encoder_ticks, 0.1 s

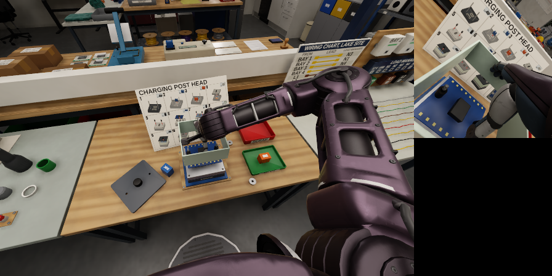R joints 97 39 -113 126 44 -72 96, 466 -73 195, 0 0 -100, 100 6 0, 81, tips 12 -27 92, 18 110 90, 4 109 92, -11 111 88, -26 105 71. Torso joints 728. Base. Head -13 52. Camera 125 -19 642, 61 -14 -78, -22 -98 0
3148,2490,765,3478,2548,1230,3140,81,12,-27,92,18,110,90,4,109,92,-11,111,88,-26,105,71,728,0,0,2048,1904,2634

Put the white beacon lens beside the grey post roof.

3149,2489,766,3478,2550,1229,3140,81,14,-42,78,18,110,89,3,120,85,-11,113,86,-25,106,70,728,0,0,2048,1904,2634
